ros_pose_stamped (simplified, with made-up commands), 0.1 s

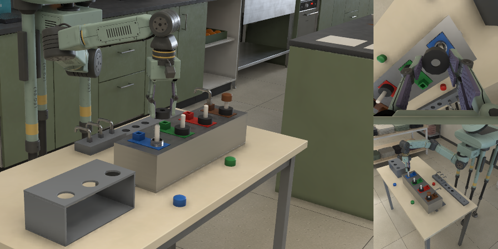R 741 -234 222, 1 0 -100, -64 -77 -1, 46. Base. Camera 1715 -1606 753, -51 79 -32, 83 56 5
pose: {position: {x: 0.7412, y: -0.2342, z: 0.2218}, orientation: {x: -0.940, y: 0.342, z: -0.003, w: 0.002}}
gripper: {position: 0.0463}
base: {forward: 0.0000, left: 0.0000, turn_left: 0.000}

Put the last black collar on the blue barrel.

pose: {position: {x: 0.7319, y: -0.2420, z: 0.2078}, orientation: {x: -0.954, y: 0.301, z: 0.000, w: -0.001}}
gripper: {position: 0.0371}
base: {forward: 0.0000, left: -0.0001, turn_left: 0.000}
